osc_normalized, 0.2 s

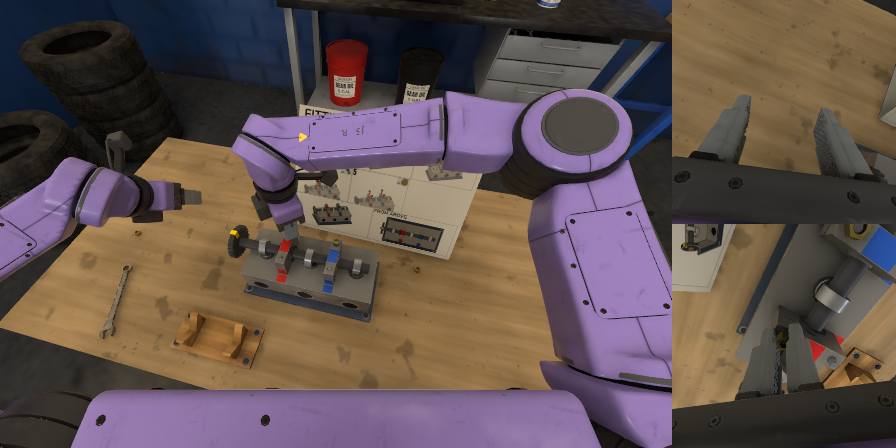R 414 95 155, 0 0 -100, -90 -44 0, 12. L 481 330 176, 62 0 -79, 0 -100 0, 61. Base. Head 0 56. Camera 121 0 611, 56 0 -83, 0 -100 0

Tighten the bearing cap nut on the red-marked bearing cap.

[0.003, -0.003, -0.001, -0.004, 0.002, -0.647, 1.00, 0.000, 0.000, 0.000, 0.000, 0.000, 0.000, -0.30, 0.000, 0.000, 0.000, 0.000, 0.000]
